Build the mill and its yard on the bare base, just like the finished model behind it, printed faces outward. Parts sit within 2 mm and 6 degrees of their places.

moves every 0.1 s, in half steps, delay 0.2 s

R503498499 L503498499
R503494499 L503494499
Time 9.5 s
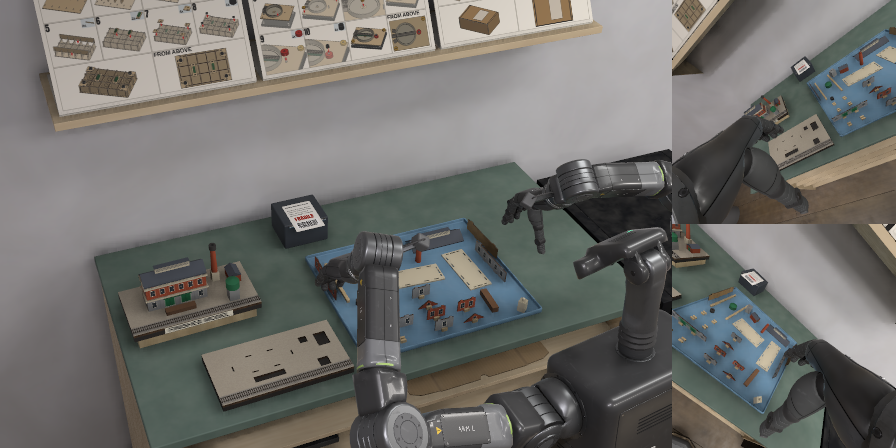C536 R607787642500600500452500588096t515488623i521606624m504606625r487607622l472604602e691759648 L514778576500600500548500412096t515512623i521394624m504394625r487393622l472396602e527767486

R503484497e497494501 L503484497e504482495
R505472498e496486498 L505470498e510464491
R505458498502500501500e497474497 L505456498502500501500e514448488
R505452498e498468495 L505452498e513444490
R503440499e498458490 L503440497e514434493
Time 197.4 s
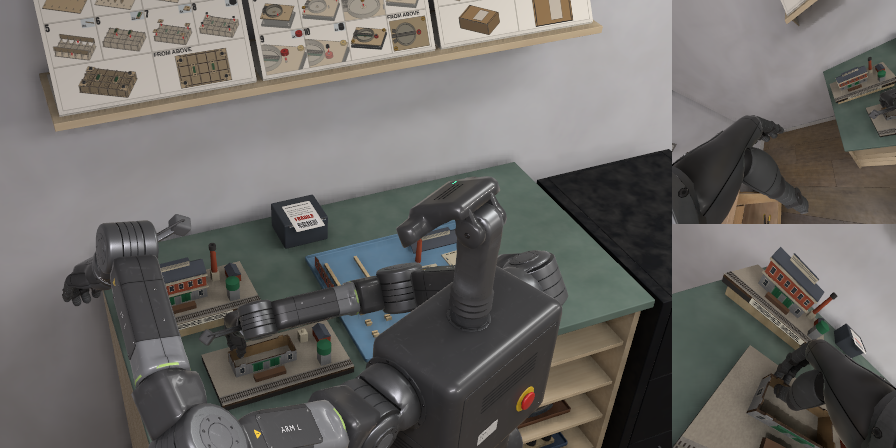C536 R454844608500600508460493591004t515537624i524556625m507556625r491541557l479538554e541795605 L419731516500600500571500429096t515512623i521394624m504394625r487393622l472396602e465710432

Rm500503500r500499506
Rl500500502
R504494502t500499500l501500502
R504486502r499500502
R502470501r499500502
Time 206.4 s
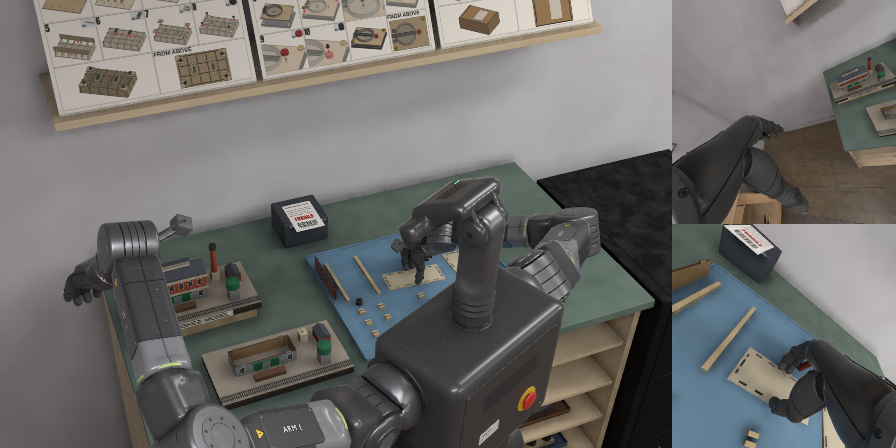C536 R555850684500600500469500595043t514519624i523576626m506578626r490542557l478541551e631776629 L419730516500600500571500429096t515512623i521394624m504394625r487393622l472396602e465710432

R500472500
R500472500
R500474500
R500478500
R499486502
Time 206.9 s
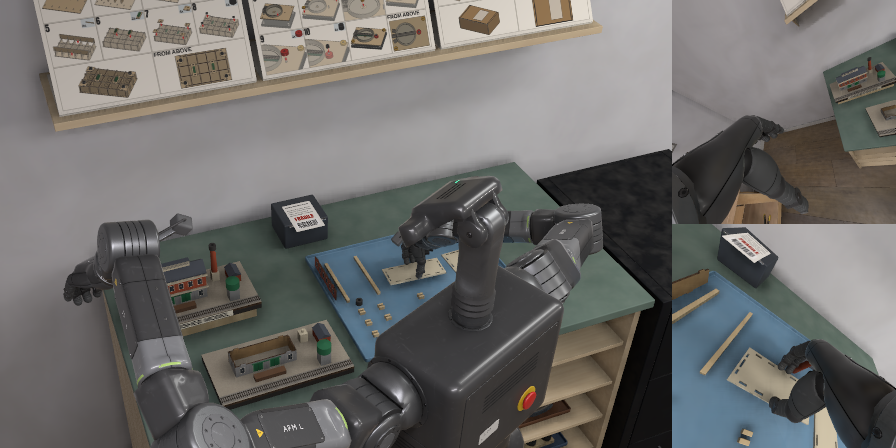C536 R555844683500600500469500595043t514519624i523576626m506578626r490542556l478542551e632774629 L419730516500600500571500429096t515512623i521394624m504394625r487393622l472396602e465710432

R500494500
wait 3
Ri500495499r499501499l501499502
hold
hold
Rl501499501
hold
hold
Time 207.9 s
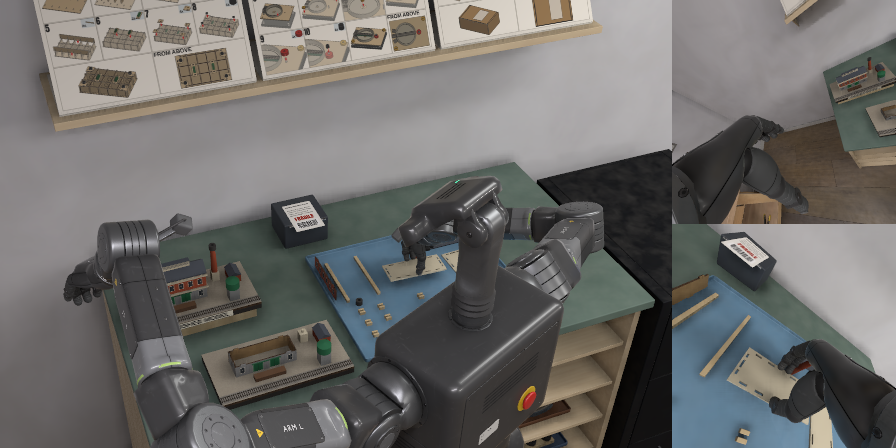C536 R555843684500600500469500595043t514519624i524576625m507578626r490543556l479540553e633773629 L419730517500600500571500429096t515512623i521394624m504394625r487393622l472396602e465710432

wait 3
R489496491
R475492481
R458488465
R444486453
R425482436500498500500
R411478426
R402476418502496501500e431534515
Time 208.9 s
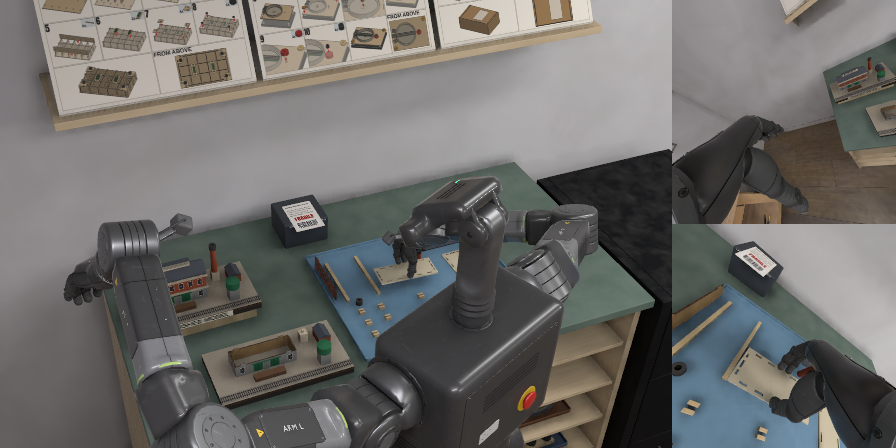C536 R546841676500600500469500595043t514519624i524576625m507578626r490543556l479540553e627777631 L419730517500600500571500429096t515512623i521394624m504394625r487393622l472396602e465710432

R399478415e418536514
R399480415e409538510
R399484415500498500500e401538504
R398486412500496500500
R399486415
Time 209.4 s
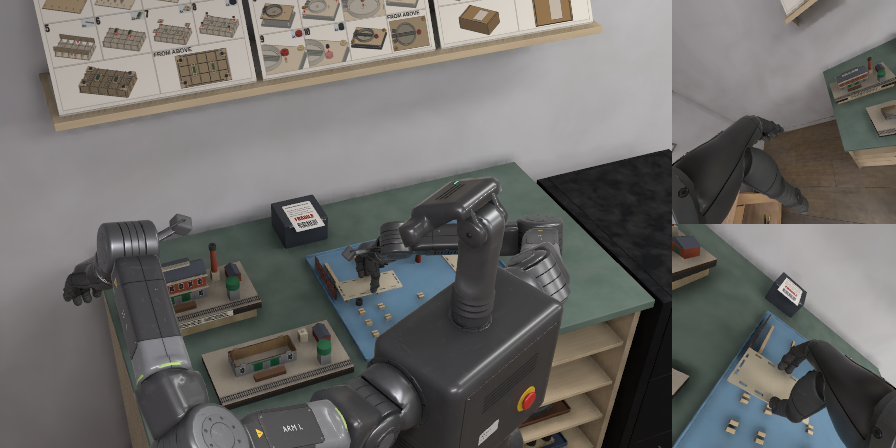C536 R521836655499600501467499595043t514519624i524576625m507578626r490543556l479540553e606787633 L419730516500600500571500429096t515512623i521394624m504394625r487393622l472396602e465710432

R400486413500496500500
R400488413e382520477
R399490415e380514470
R399490415500498500500e383508464
R405492417500496500500
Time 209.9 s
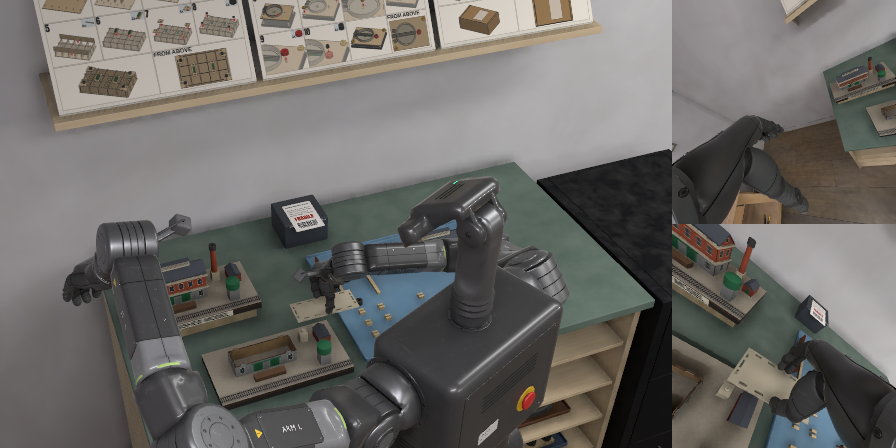C536 R495833633499600501465499594043t514519624i524576625m507578626r490543556l479540553e577793629 L419731516500600500571500429096t515512623i521394624m504394625r487393622l472396602e465710432

R411492422
R427498435
R443504450
R461516464
R478522480501498503500
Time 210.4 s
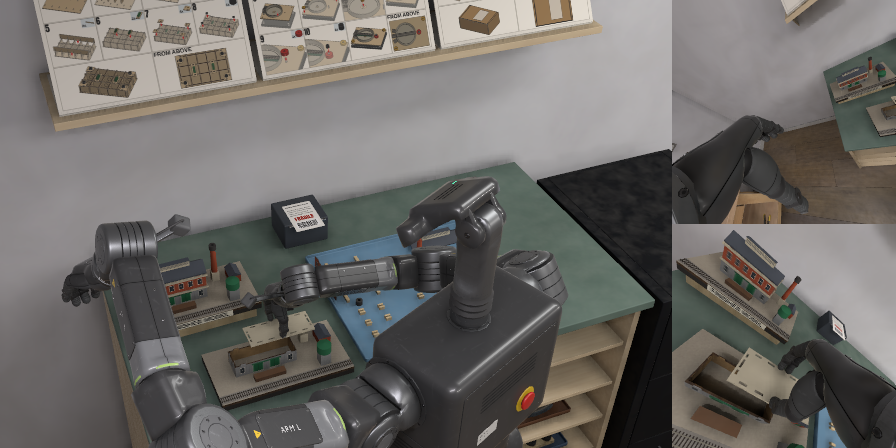C536 R472832614500600501463499593043t514519624i524575625m507578626r490543556l479540553e554795617 L419731516500600500571500429096t515512623i521394624m504394625r487393622l472396602e465710432

R492524492
R501518498
R503510499
R503502499500500500500
hold
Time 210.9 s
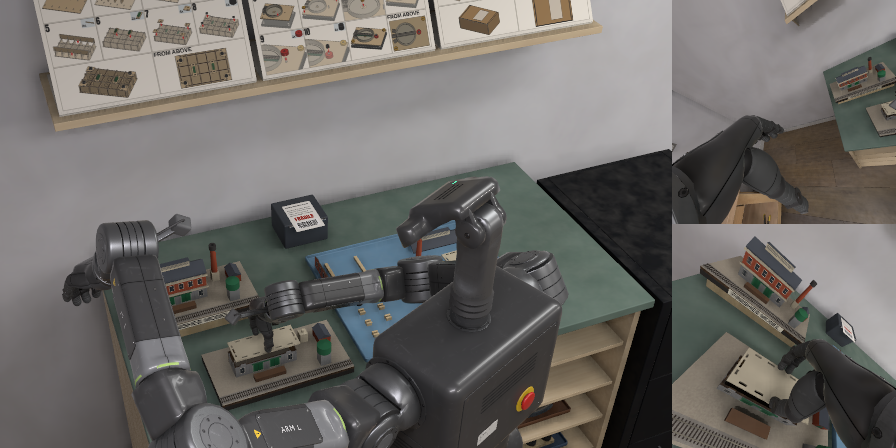C536 R467837610499600501462498593043t514519624i524575625m507578626r490543556l479540553e552797614 L419731516500600500571500429096t515512623i521394624m504394625r487393622l472396602e465710432

hold
hold
hold
R504498502e498494504
R506498502
R506496502
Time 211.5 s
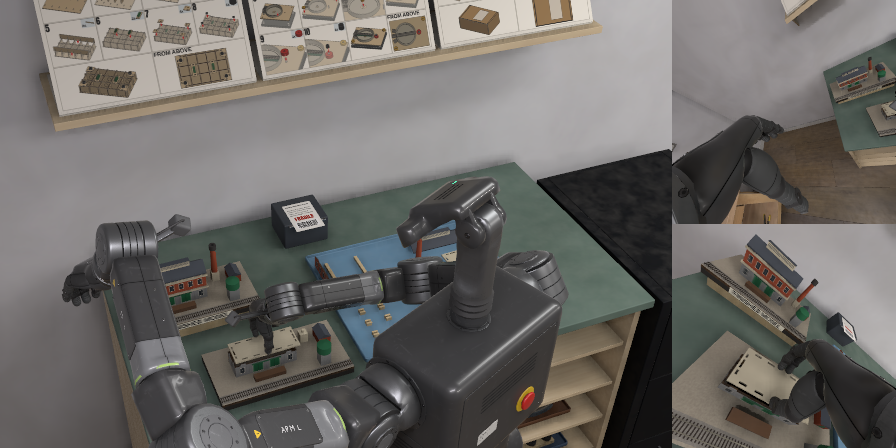C536 R467837610499600501462498593043t514519624i524575625m507578626r490543556l479540553e552796614 L419731516500600500571500429096t515512623i521394624m504394625r487393622l472396602e465710432

hold
hold
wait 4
R501498498
R499498493
R498500488
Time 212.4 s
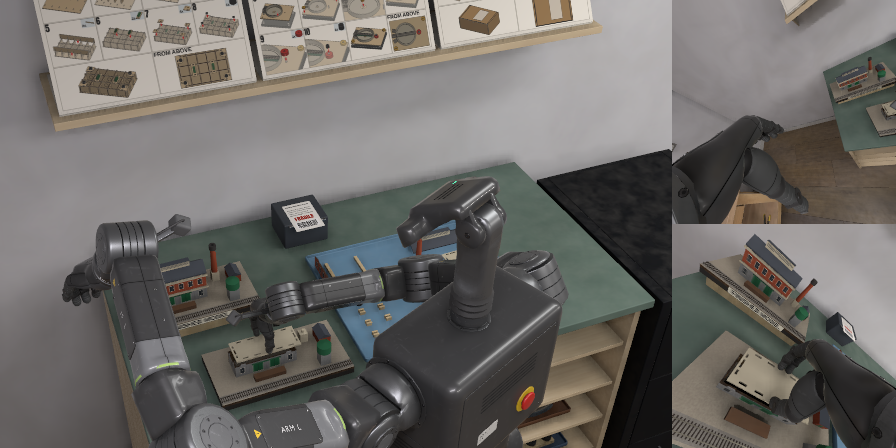C536 R468837610499600501462498593043t514519624i524575625m507578626r490543556l479540553e552796615 L419731516500600500571500429096t515512623i521394624m504394625r487393622l472396602e465710432

R498500488
R498498488
R498498490
R499498493
hold
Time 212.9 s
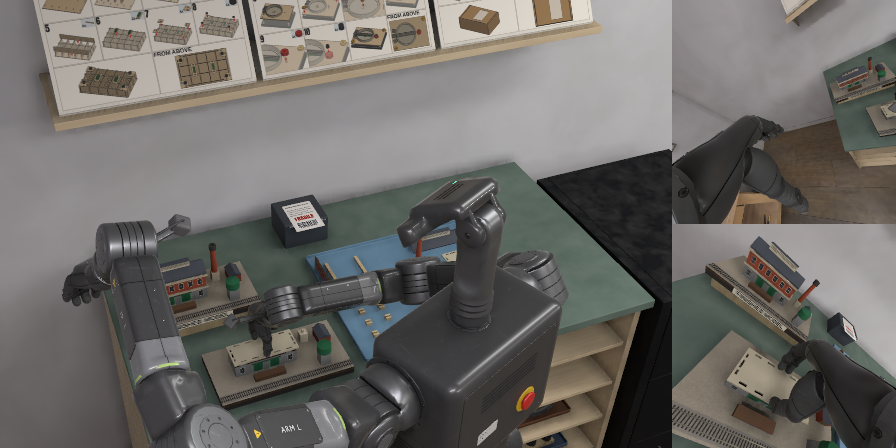C536 R467837607499600502462498593043t514519624i524575625m507578626r490543556l479540553e550796613 L419731516500600500571500429096t515512623i521394624m504394625r487393622l472396602e465710432

R502498501498500499500
R504500502
R504500502500500500500
R504502502
R503502503
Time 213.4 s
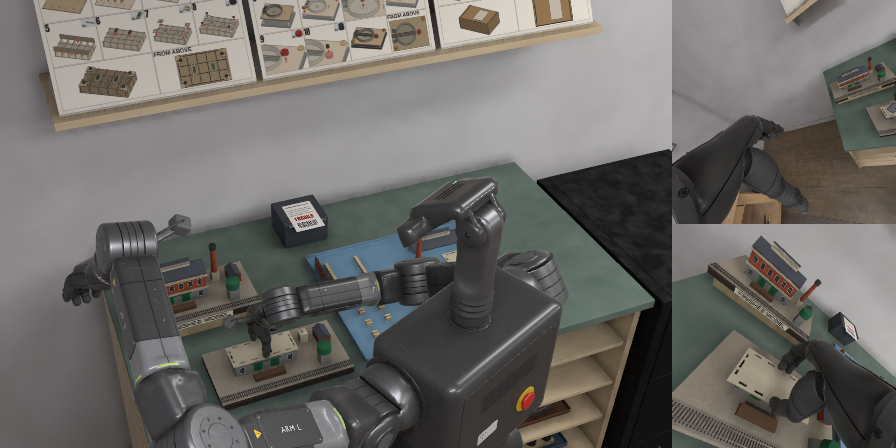C536 R466837607500600501462499593043t514519624i524575625m507578626r490543556l479540553e550796613 L419731516500600500571500429096t515512623i521394624m504394625r487393622l472396602e465710432

R503502503
R502502501
R502502501
R503502499
R503502499
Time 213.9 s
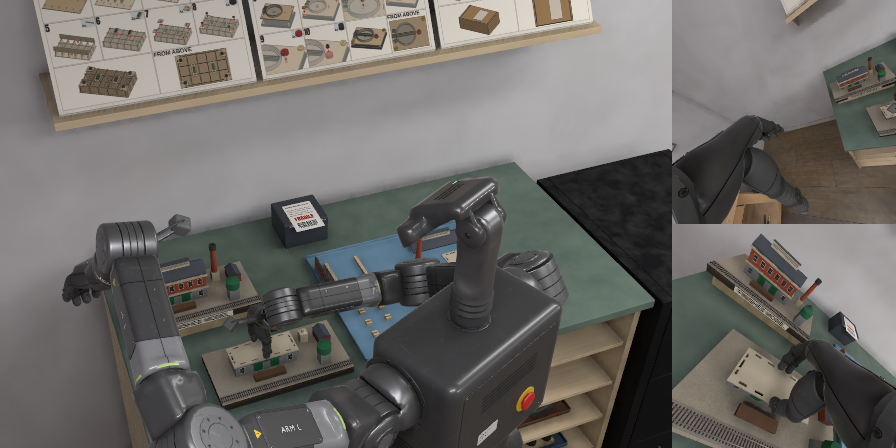C536 R466838607500600501462499593043t514519624i524576625m507578626r490543556l479540553e550797613 L419731516500600500571500429096t515512623i521394624m504394625r487393622l472396602e465710432

hold
R502500501
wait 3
Rt501507499i500497500m500496499l500499501
Rt500501500i500499500m500499500l500500501
Rt500499500i500501500m500501500l500501500
Rt500498500i500502500m500502500l500501500
Rt500497500i500503500m500503500
Rt500496500i500504500m500504500
Rt501492500i500506500m500504500r500499502l501499502
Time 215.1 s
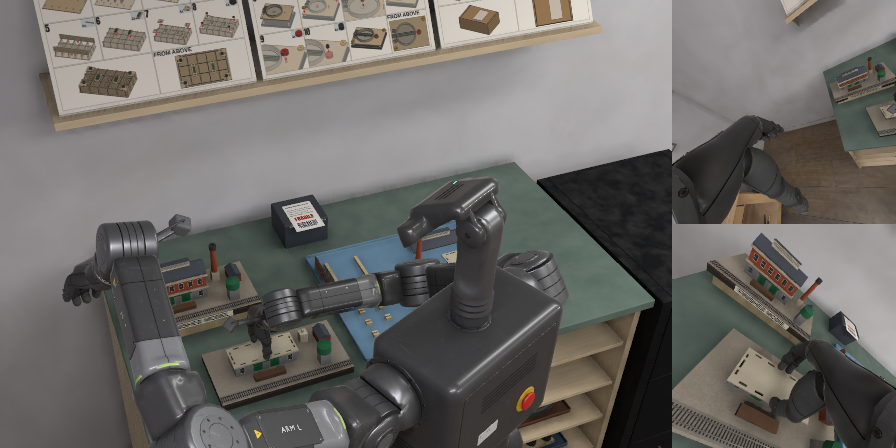C536 R466839607500600501462499593044t514518624i524576625m507579626r489543556l478540553e550797613 L419731516500600500571500429096t515512623i521394624m504394625r487393622l472396602e465710432

Rt501492500m500501500r501498506l501498503
Rt501492500r500499505
Ri500501500r500499503l501499503
Ri500499500r500498503
Rt501501500r500498504
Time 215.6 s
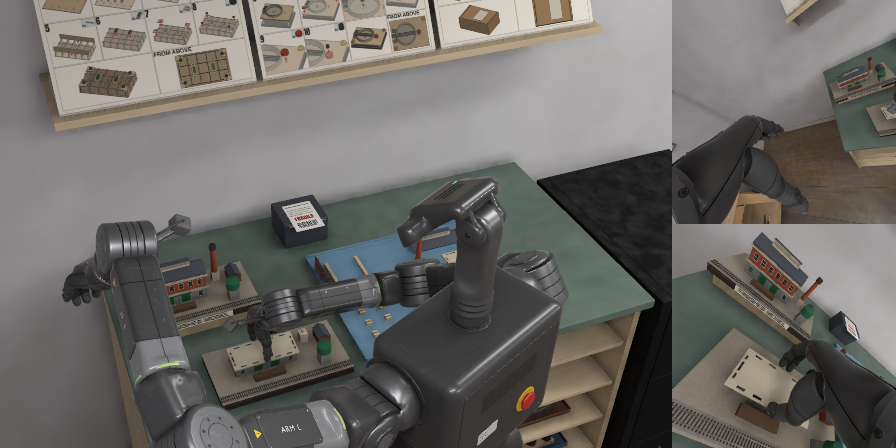C536 R466839607500600501462499593058t515510624i524582625m507582626r490541561l478538556e550797612 L419731516500600500571500429096t515512623i521394624m504394625r487393622l472396602e465710432

Rt500503500l501500502
Rr500500502
R503494499r500501501
R503486499r500501501l500501501
R502472501t500501500r500501501
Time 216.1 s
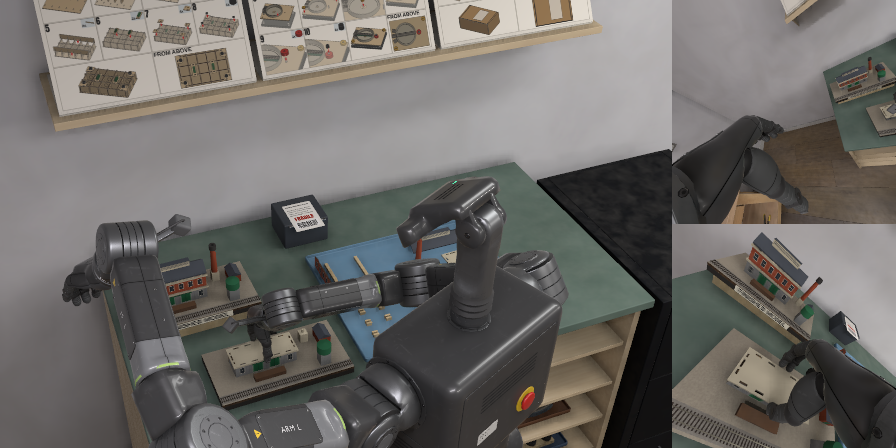C536 R466839607500600501462499593056t515511624i524582625m507582626r490539565l479538559e550797613 L419731516500600500571500429096t515512623i521394624m504394625r487393622l472396602e465710432

R502456501
R504456502
R502472501
hold
R503498499
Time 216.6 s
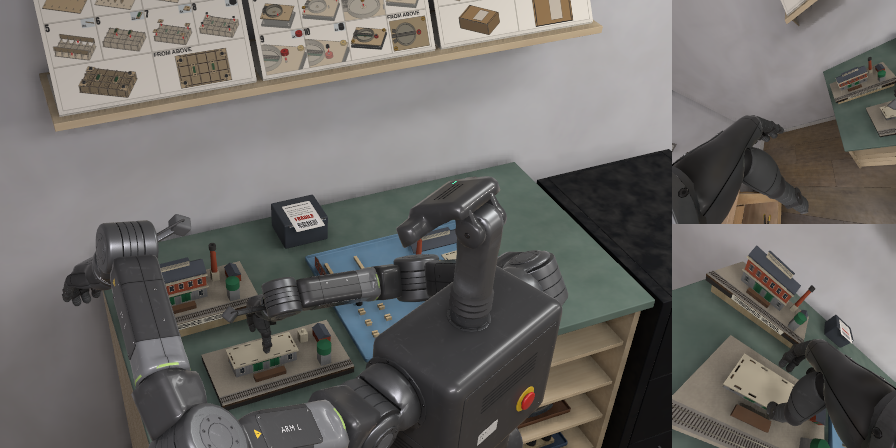C536 R466831607500600501462499593055t515512624i524582625m507582626r490540566l479539559e549794614 L419731516500600500571500429096t515512623i521394624m504394625r487393622l472396602e465710432

hold
R504498500t500502500i500498500m500497500
R515498506t500508500i500492500m500492500
R528498512t500512500i500488500m500488500e519498517
R549498518t500512500i500488500m500487500
R565494525t500510500i500487500m500487500
R588494534502500501500t500509500i500494500m500494500
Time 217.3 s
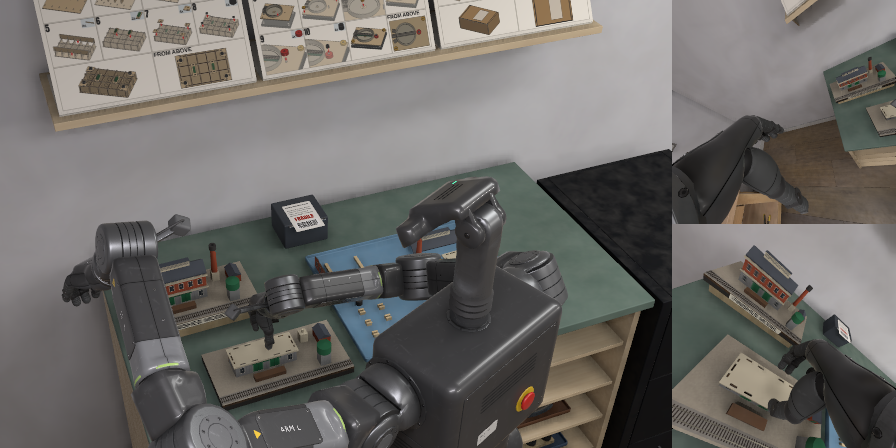C536 R470831608500600501462499593038t515520624i524572626m507573626r490540566l479539559e553795617 L419731516500600500571500429096t515512623i521394624m504394625r487393622l472396602e465710432

R606494542t500508500i500494500m500494500
R618496545502500501500t500506499i499495499m499495498e610498548
R621494548t500499500i500498500m500498500e618488545
R623496549t500502499i500498499m500498499e625482537
R624500550502500501500t501511497i499495498m500495498r500500498l500500498e634478526
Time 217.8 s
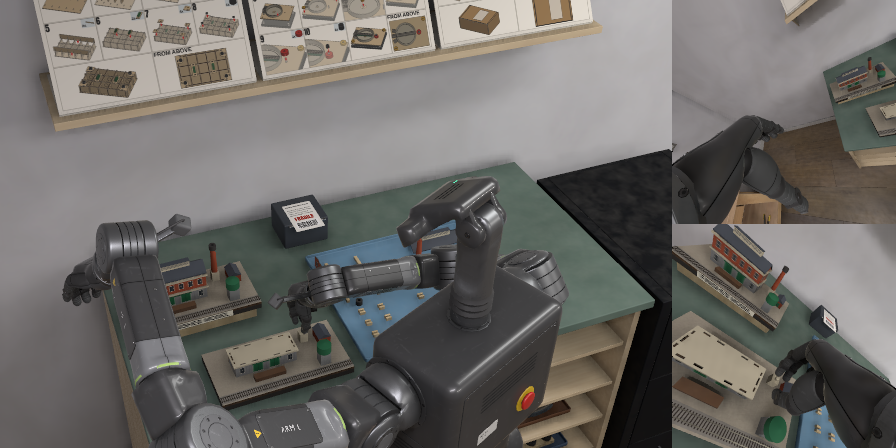C536 R494830618499600503462497593014t515532624i523561625m506561625r490540566l479539559e579795628 L419731516500600500571500429096t515512623i521394624m504394625r487393622l472396602e465710432

R623504547t500500501i500501500m499500500r500500501l501500500e636470516
R623504547t500505499i500498500m500498499r500500499l500500499e640458508
R624506550503500499500t499495502i501503502m500504502r500500501l500500501e643444501
R623506549
R623504549i500502500
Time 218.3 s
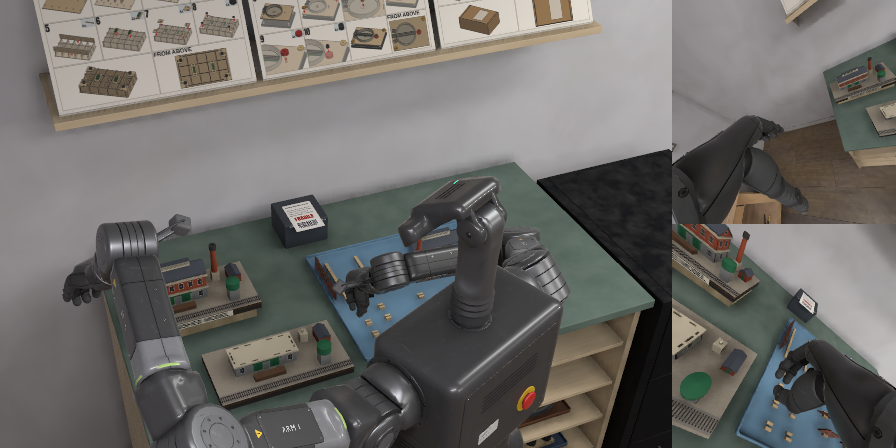C536 R525830630498600504462496592008t515535623i523559625m506559624r490540565l479539559e614786632 L419731516500600500571500429096t515512623i521394624m504394625r487393622l472396602e465710432

R623504549500500500500m500501500
R613506545502500501500
R600508540
R581512534
R565520527
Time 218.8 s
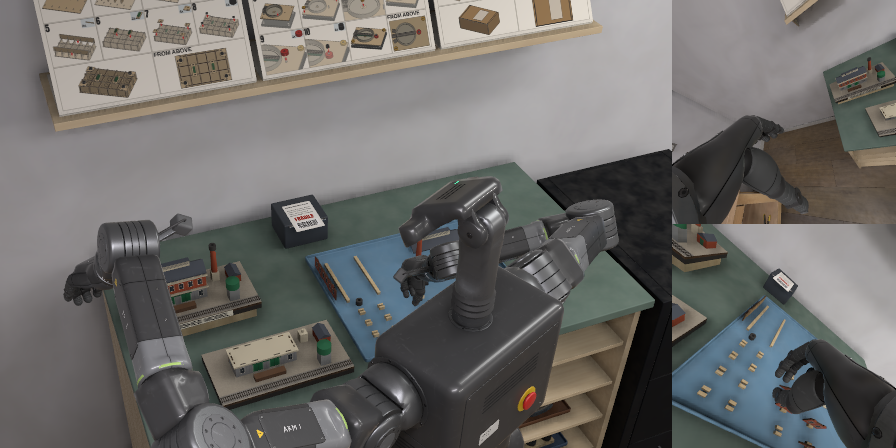C536 R555832642498600506462494592014t515533625i523561625m506561625r490540566l478539559e644763624 L420730516500600500571500429096t515512623i521394624m504394625r487393622l472396602e465710432

R539526516
R516526509
R503518503
hold
R500500500502500501500
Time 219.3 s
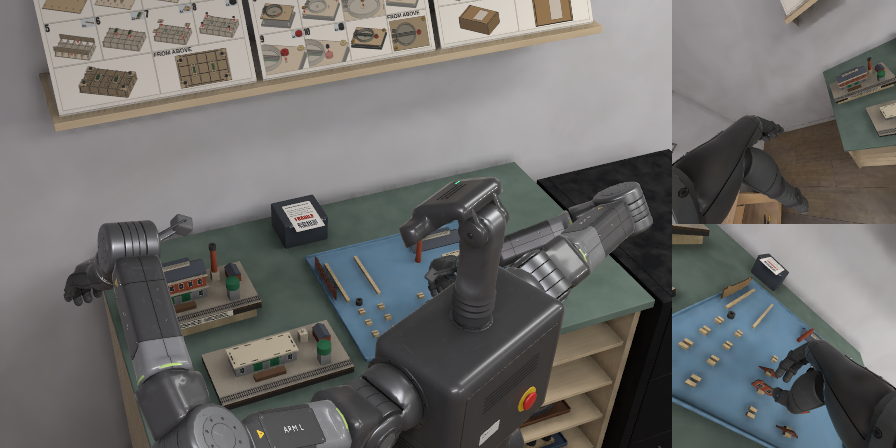C536 R567838647498600506462494592014t515533625i523561625m506561625r490540566l478539559e649756621 L420730516500600500571500429096t515512623i521394624m504394625r487393622l472396602e465710432

R500498500
hold
hold
hold
hold
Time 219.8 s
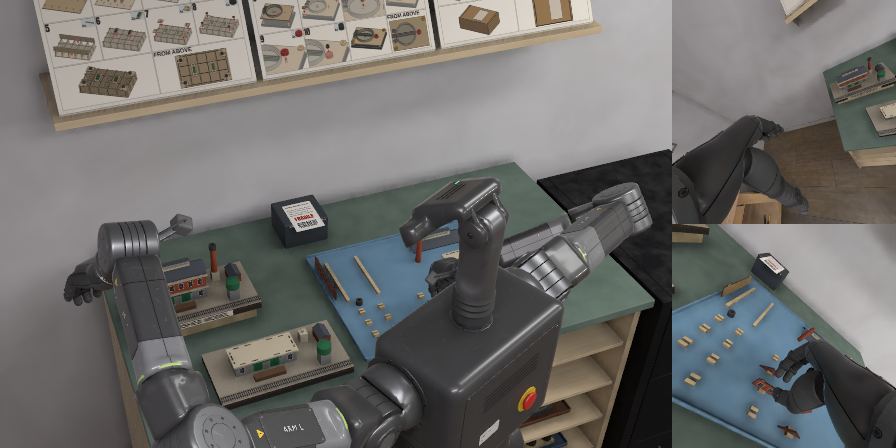C536 R567838647497600507462493592014t515533625i523561625m506561625r490540566l478539559e649756621 L420730516500600500571500429096t515512623i521394624m504394625r487393622l472396602e465710432

R495500502
hold
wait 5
R499514502
R500528504500502500500
R500536504
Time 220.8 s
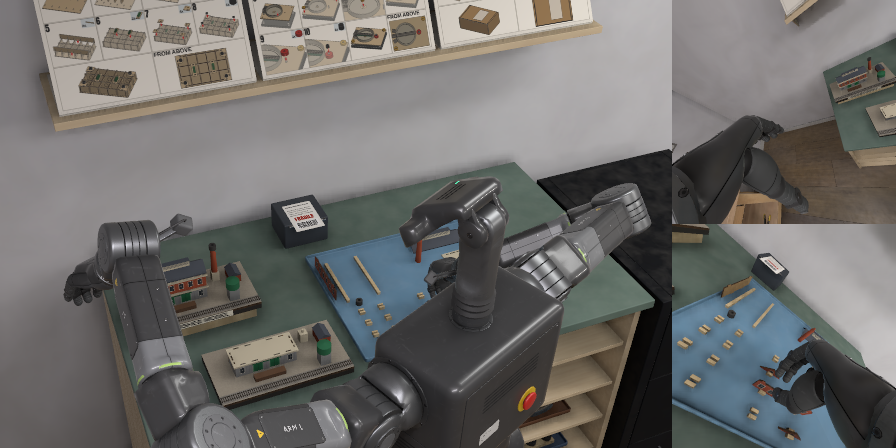C536 R566839647497600507462493592014t515533625i523561625m506561625r490540566l478539559e648757621 L420730516500600500571500429096t515512623i521394624m504394625r487393622l472396602e465710432

R499532502
R500524500
R500516500
R500508500
hold
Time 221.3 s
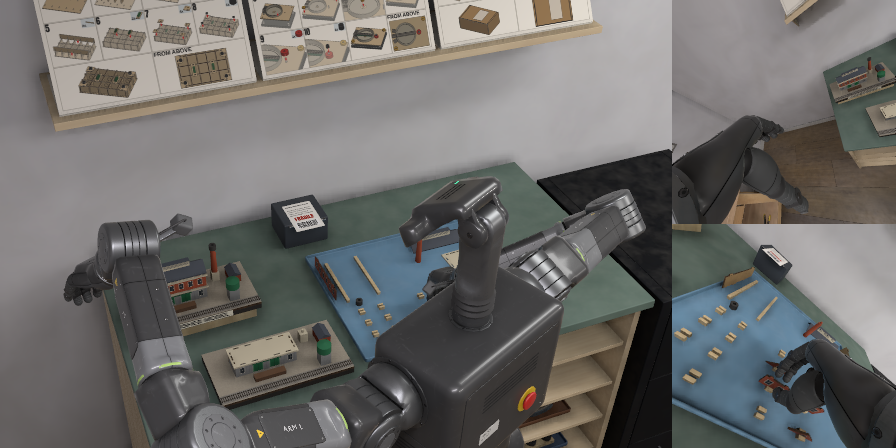C536 R567846648497600507463493593014t515533625i523561625m506561625r490540566l478539559e647762622 L420730516500600500571500429096t515512623i521394624m504394625r487393622l472396602e465710432

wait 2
Rt500506500i500496500m500495500
hold
Rt500506500m500495500
Rt500505500i500496500m500495500
Rt500505500i500496500m500495500
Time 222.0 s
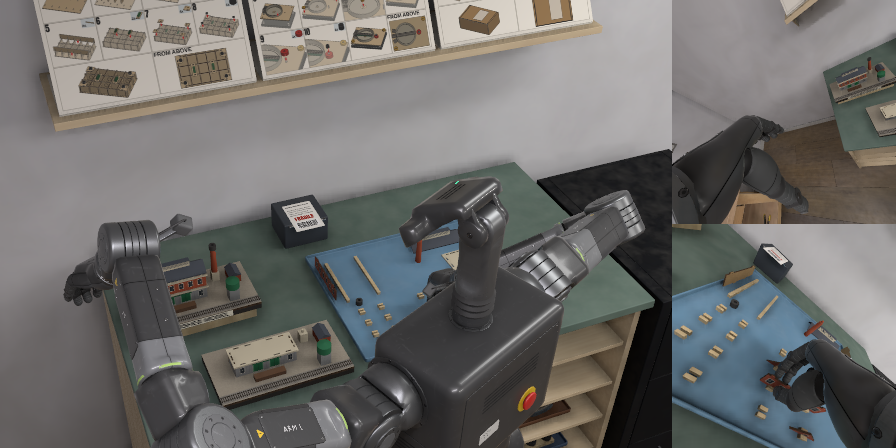C536 R567847647497600507463493593005t515537625i524558625m506557625r490540566l478539559e647762622 L420730516500600500571500429096t515512623i521394624m504394625r487393622l472396602e465710432

Rm500495500
R499496502t500501499i500495500m500500499
R499492502t501507497i500499499m500497498
R499486502t501512495i499497498m499495497r500500498l501500498
R500478500t502517494i498497498m499493497r500500497
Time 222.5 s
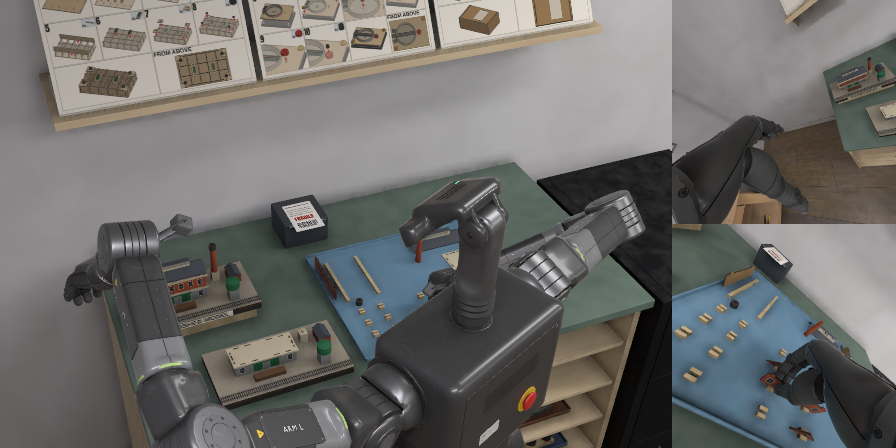C536 R567846647497600507463493593001t515539625i524554626m506554626r490540566l478539559e647762622 L420730516500600500571500429096t515512623i521394624m504394625r487393622l472396602e465710432

R500470500t501515495i498495498l501501497
R498468499t501513496i499494498r500500497
R497474501m500493497r500500497l501500497
R499486502l500500498
Rr500500497l500500498
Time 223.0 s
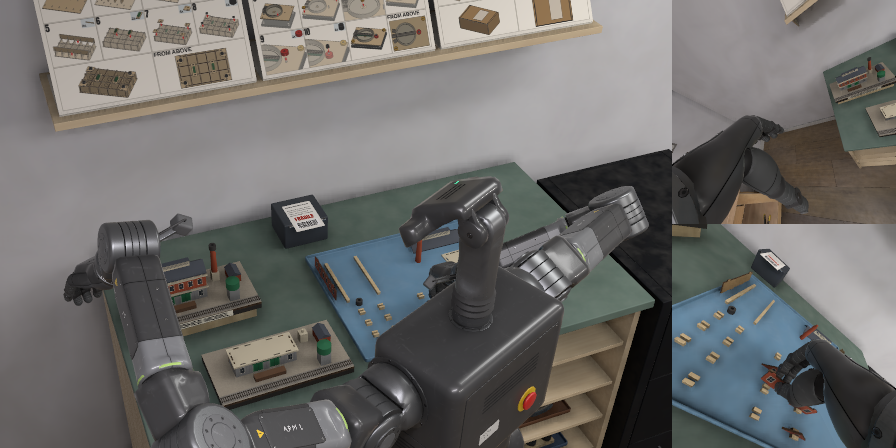C536 R567840647497600507463493593000t515541624i523555625m506554625r490540562l479540556e648758622 L420730516500600500571500429096t515512623i521394624m504394625r487393622l472396602e465710432

Rt501513495l500500498
hold
Rr500501497l500501498
hold
Rl501499501
Rl501499501
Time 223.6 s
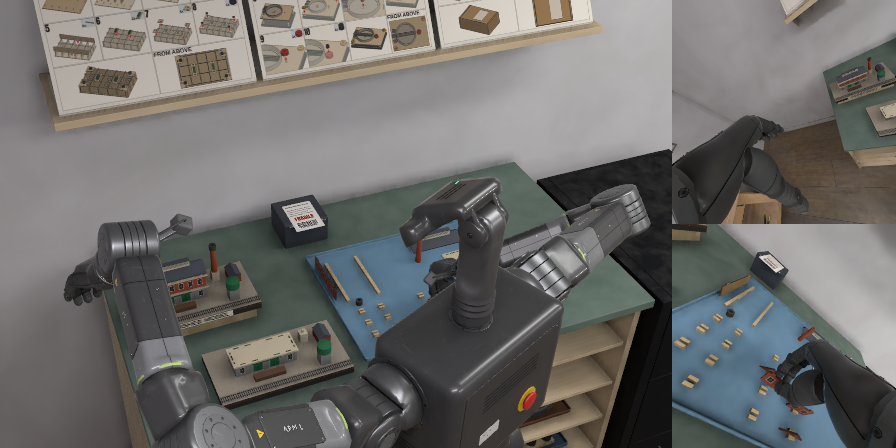C536 R567839648497600507463493593000t515541624i524555625m506554626r490541558l479540552e648757621 L420730516500600500571500429096t515512623i521394624m504394625r487393622l472396602e465710432

hold
Rl501499501
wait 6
R485496494500492500500
R468492489500482500500
R446486480500470500500
R429482473500460500500
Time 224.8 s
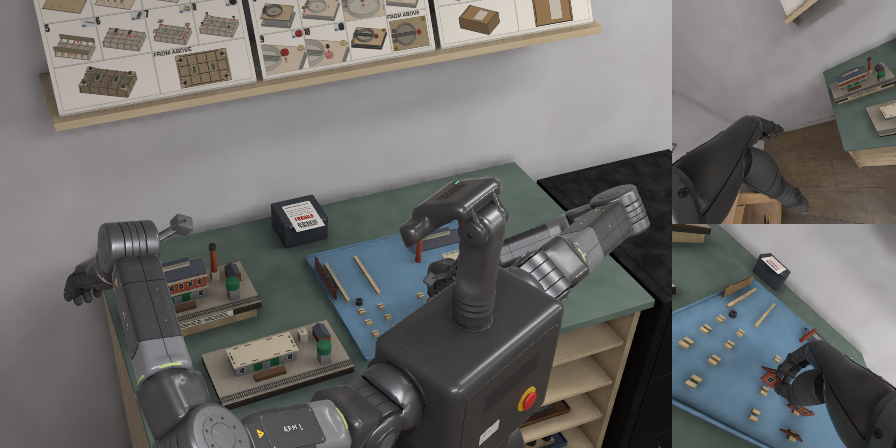C536 R564839646497600507458493590000t515541624i524555625m506554626r490541557l479538554e648759622 L420730516500600500571500429096t515512623i521394624m504394625r487393622l472396602e465710432

R402478464502448501500
R386474457502438501500e457546525
R377472453501430503500e442546530
R374470454501428503500e432544533
R375470452501430503500e421542534
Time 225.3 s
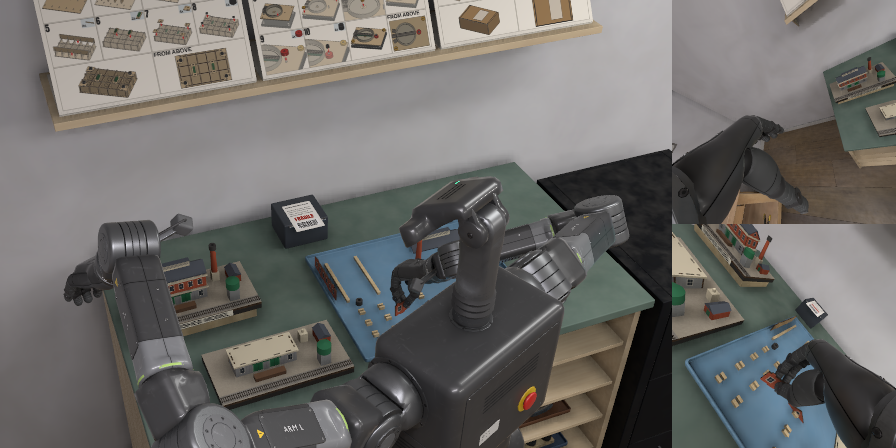C536 R539833637494600505421492561000t515541624i524555625m506554626r490541557l479538554e638769627 L420730516500600500571500429096t515512623i521394624m504394625r487393622l472396602e465710432

R375468452501430503500e405532536
R377472453501430503500
R374472454501428503500
R380478455500432504500
R388484458500436504500
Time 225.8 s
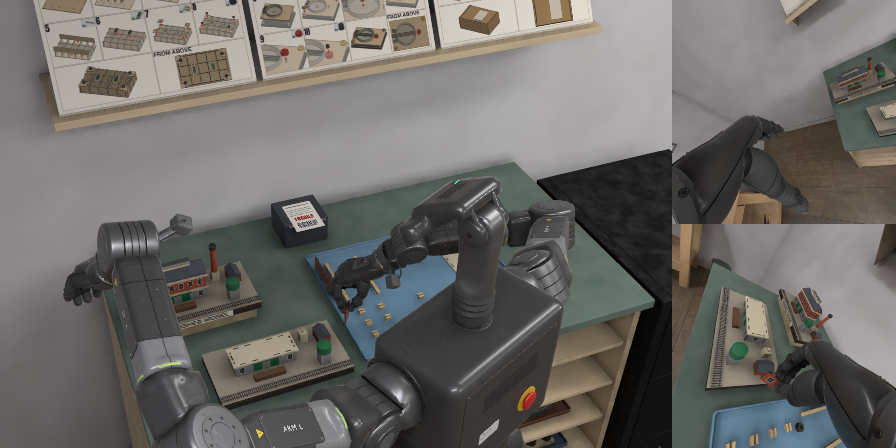C536 R507826624490600501401490504000t515541624i524555625m506554626r490541557l479538554e613777636 L419730516500600500571500429096t515512623i521394624m504394625r487393622l472396602e465710432

R405504463500444504500
R424522470501454503500
R452534480499470502500
R472534488499484502500
R491530496
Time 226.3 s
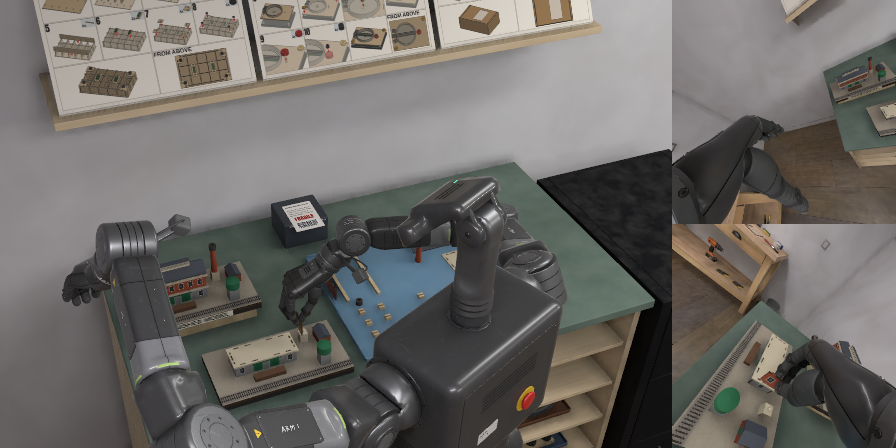C536 R484828615489599496409488461000t515541624i524555625m506554626r490541557l479538554e588781636 L419731516500600500571500429096t515512623i521394624m504394625r487393622l472396602e465710432

R500522500502498501500
R504510502
hold
hold
hold
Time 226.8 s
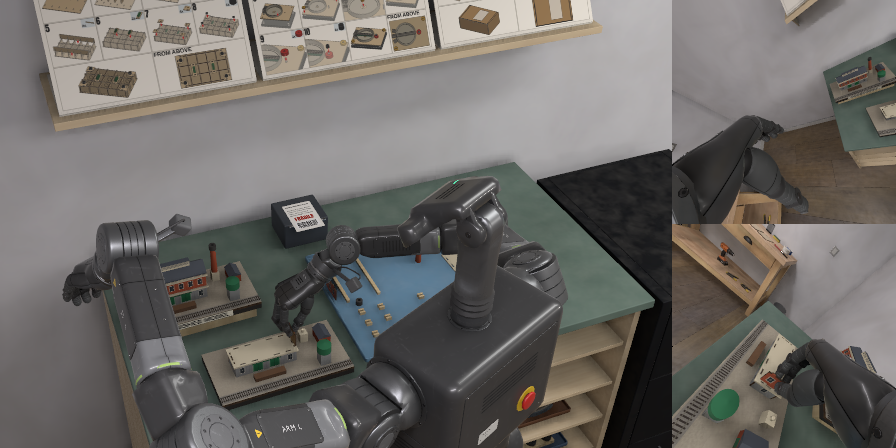C536 R482833615489599496410488458000t515541624i524555625m506554626r490541557l479538554e586784635 L419731516500600500571500429096t515512623i521394624m504394625r487393622l472396602e465710432

hold
R506498500
hold
hold
hold
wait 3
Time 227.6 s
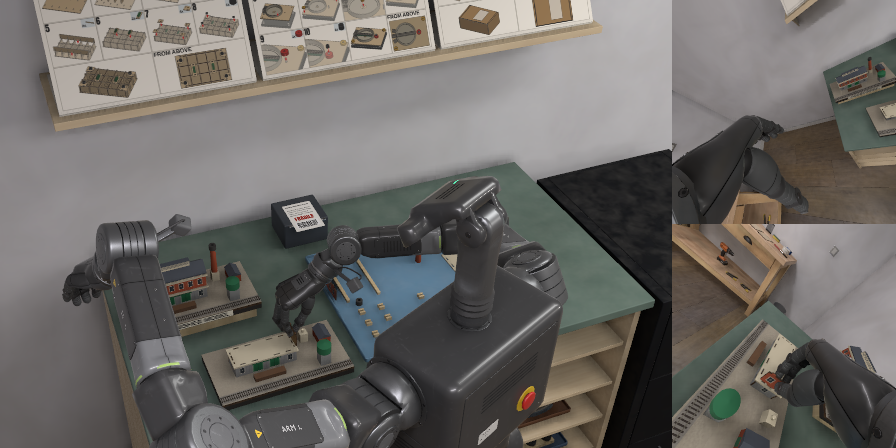C536 R483833615489599496410488458000t515541624i524555625m506554626r490541557l479538554e586784635 L419731516500600500571500429096t515512623i521394624m504394625r487393622l472396602e465710432

R502500501498500499500
R500502504496500498500
R498504504494502498500
R498504504
hold
R500502500
R500502500
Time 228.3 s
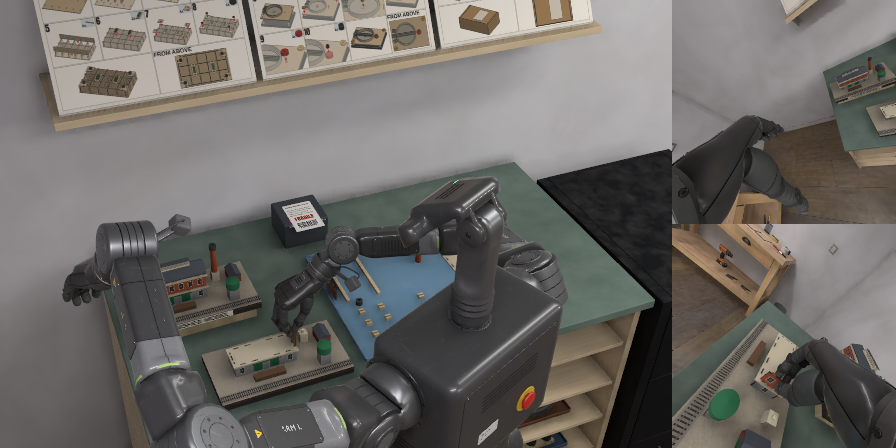C536 R482834615490599494410488459000t515541624i524555625m506554626r490541557l479538554e585784635 L419731516500600500571500429096t515512623i521394624m504394625r487393622l472396602e465710432

R502504501
hold
R503502499
R503502499
hold
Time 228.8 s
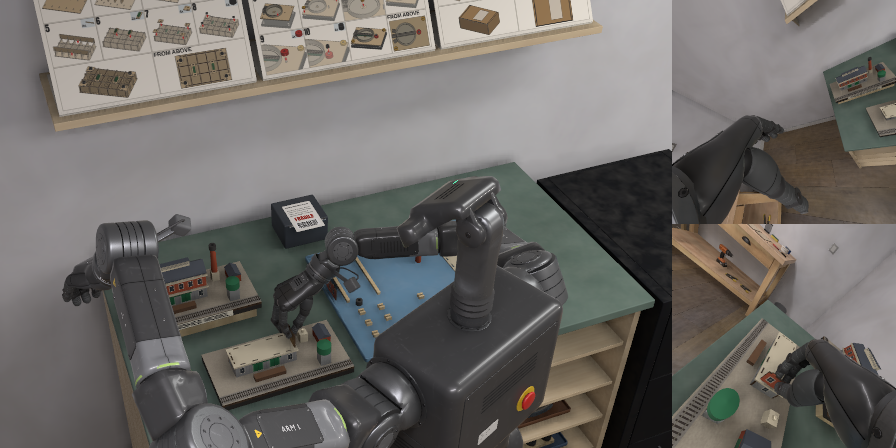C536 R482835615490599494410488459000t515541624i524555625m506554626r490541557l479538554e585785635 L419731516500600500571500429096t515512623i521394624m504394625r487393622l472396602e465710432

hold
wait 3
Rt500507498i499497499m500496499
Rt500501500i500499500m500499500
Rt500499500i500501500m500501500
Rt500499500i500502500m500502500
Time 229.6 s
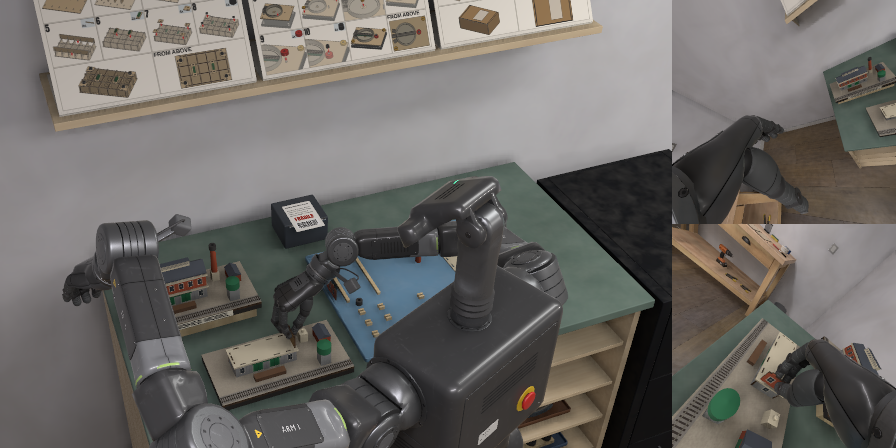C536 R482835615490599494410488459000t515541625i524555625m507554626r490541557l479538554e585785635 L419731516500600500571500429096t515512623i521394624m504394625r487393622l472396602e465710432

Rt500498500i500503500m500503500
Rt500497500i500503500m500503500
R502498501t500493499i500506500m500506499r500500503l500500502
Ri500504500m500504499r500499504l500500503
Rt500496500i500502500r500499503
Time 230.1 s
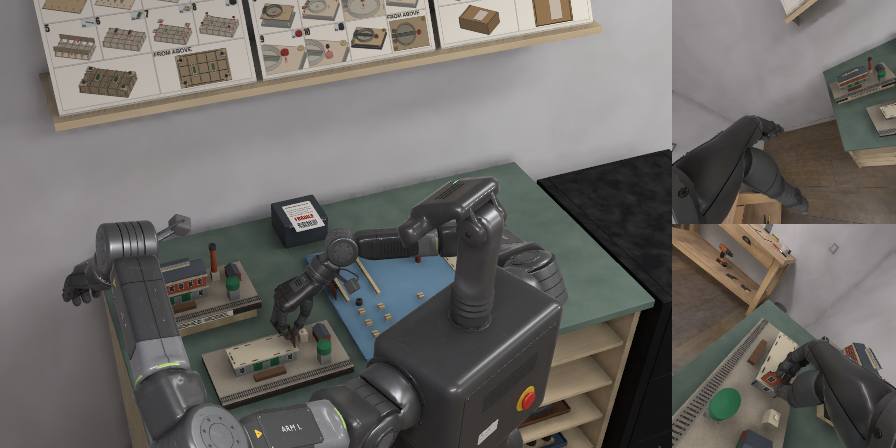C536 R482836615490599494410488459006t515538625i524559625m507558626r490541557l479538554e585785635 L419731516500600500571500429096t515512623i521394624m504394625r487393622l472396602e465710432

Rr500499505
R502490501l500500502
R502478501r499500504
R507460503500498500500
R515444506500494500500r500500502l500500501
